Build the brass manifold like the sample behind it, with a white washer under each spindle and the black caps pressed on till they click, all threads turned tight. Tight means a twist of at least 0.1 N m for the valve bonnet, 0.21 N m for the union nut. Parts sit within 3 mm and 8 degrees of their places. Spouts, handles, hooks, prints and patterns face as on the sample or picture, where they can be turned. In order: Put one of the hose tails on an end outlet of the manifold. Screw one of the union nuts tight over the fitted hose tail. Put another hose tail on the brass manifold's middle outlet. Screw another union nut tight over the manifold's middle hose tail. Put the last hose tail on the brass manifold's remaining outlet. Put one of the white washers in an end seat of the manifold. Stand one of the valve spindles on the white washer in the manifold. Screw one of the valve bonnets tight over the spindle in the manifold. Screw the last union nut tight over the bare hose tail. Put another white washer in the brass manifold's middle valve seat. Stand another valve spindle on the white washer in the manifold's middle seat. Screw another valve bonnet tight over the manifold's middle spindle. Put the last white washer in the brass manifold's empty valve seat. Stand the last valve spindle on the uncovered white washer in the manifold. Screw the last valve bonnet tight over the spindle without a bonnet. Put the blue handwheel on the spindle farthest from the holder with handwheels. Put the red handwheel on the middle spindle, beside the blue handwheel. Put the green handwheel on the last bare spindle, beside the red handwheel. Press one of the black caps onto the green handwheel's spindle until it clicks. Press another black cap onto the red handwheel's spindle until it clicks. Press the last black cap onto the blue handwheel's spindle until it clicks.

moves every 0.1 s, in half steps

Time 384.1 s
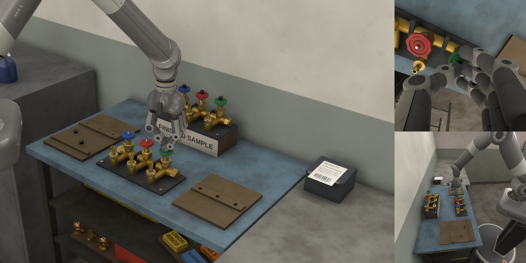C529 R481700596501600500597499475000t500491674i530506678m500509678r470504677e410563583

R500526500i500499499
hold
R501516498
R501506498
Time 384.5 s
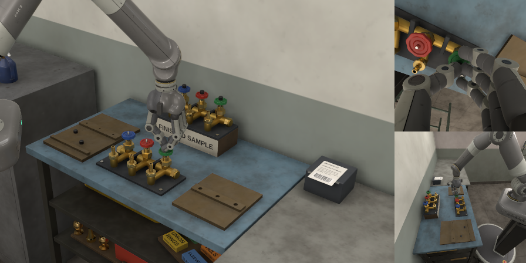C529 R481699596501600500597499475000t500491674i530505677m500510678r470504677e410563583

R500498500
R500490500
R500490500
Rt500504498
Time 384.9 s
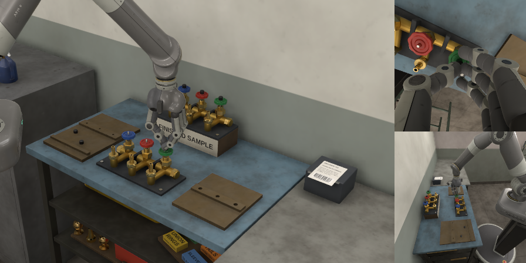C529 R481698596500600500597500475000t500490675i530505677m500509679r470504677e409562582

Rt500505498m500494498
Rt500506498i500499500
Rt500507498m500493498r500499500
R500504500t500507497r500499499
R500510500t500508496i500498499m500492497r500498499
R500514500t500503498i500501500m500494498r500501500
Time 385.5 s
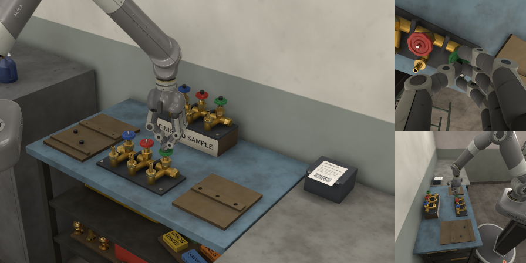C529 R481699596500600500597500475000t500492675i530504677m500510679r470502676e409563582

R498514499t500500499i500502501m500496498r500503501
R501518498t500503499i500501501m500493498r500501501
R501522498
R500528500
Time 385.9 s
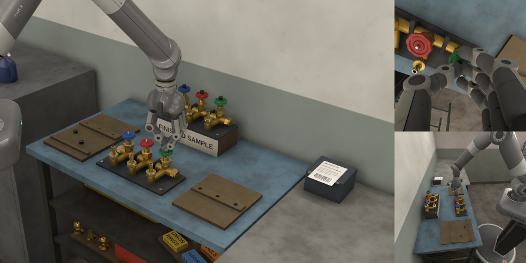C529 R481699596501600500597499475000t500491674i530505677m500510679r470504677e410563583

R500532500
R501532498
hold
R501522498
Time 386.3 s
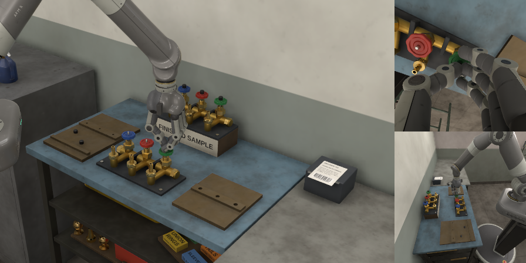C529 R481700596501600500597499475000t500491674i530505677m500510679r470504677e410563583

R501508498
R499498497
R499490497
R498490499
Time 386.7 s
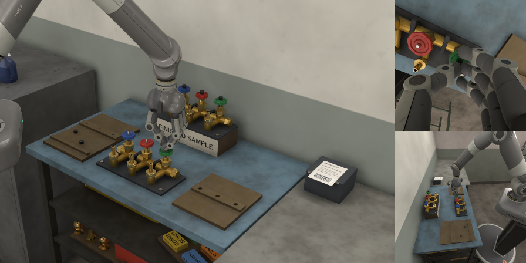C529 R481698596500600500597500475000t500490675i530505677m500509679r470504677e409563582

R500494500m500494498
Rt500505498
Ri500499499m500494497r500500499
Rt500506497r500499499
Rt500507497i500499499m500493497
R486492510500502500500t500503498i500503500m500497498r500503500
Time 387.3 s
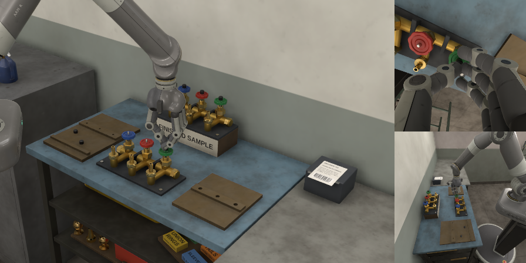C529 R481698596500600500597500475000t500491675i530504676m500510679r470503676e409562582

R467482526500506500500t500491500i500514502m500507499r500514502
R443482543500508500500t500480501i500519502m500515500r500519502
R424488555500510500500t500479501i500520501m500512499r500519501
R416494560500510500500i500514500m500514500r500515500
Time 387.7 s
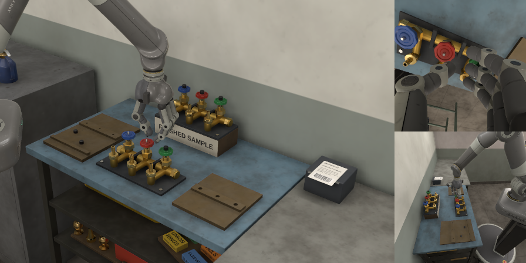C529 R472695603501600500595500470015t500480675i530518678m500519679r470517678e400558583

R415498562499510502500
R415502562499508502500
R415506562500508500500m500502500
R415508562502508501500
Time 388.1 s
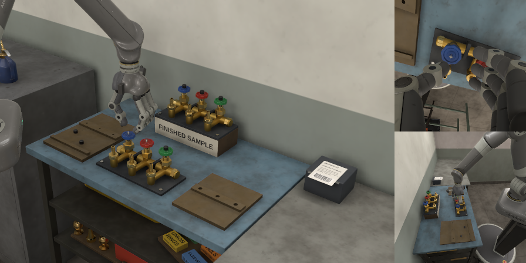C529 R450695618501600500593499462037t500469676i530529678m500529678r470529678e388555586

R415510562501508503500
R415512562499508502500
R416514565500508500500
R415518562500508500500
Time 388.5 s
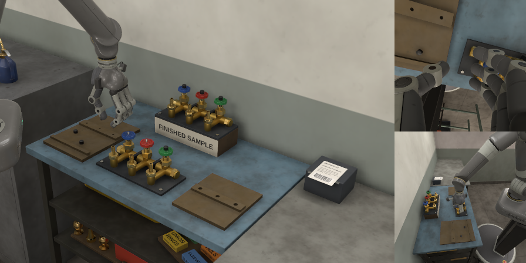C529 R431697633500600500590500456037t500469676i530529678m500529678r470529678e379555591

R416520560500508500500
R417524561502508501500e458514533
R417526561502508501500
R421532558500508500500
